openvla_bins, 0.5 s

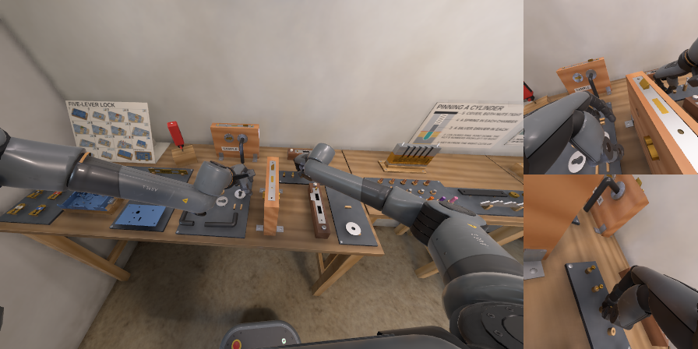R 190 -6 826, 20 62 76, -44 -64 63, 0, tips 17 37 123, 24 49 124, 6 56 125, -13 41 63. L -47 41 639, 38 60 70, 14 72 -68, 25, tips 16 -18 123, 26 -75 125, 6 -44 74, -13 -40 67. Base. Camera 613, 0 -70 -71

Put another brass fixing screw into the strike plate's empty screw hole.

128 114 114 128 127 127 0 128 128 128 128 128 128 128 128 128 128 128 128 128 128 128 128 128 128 68 128 128 128 128 128 128 128 128 128 128 128 128 128 128 128
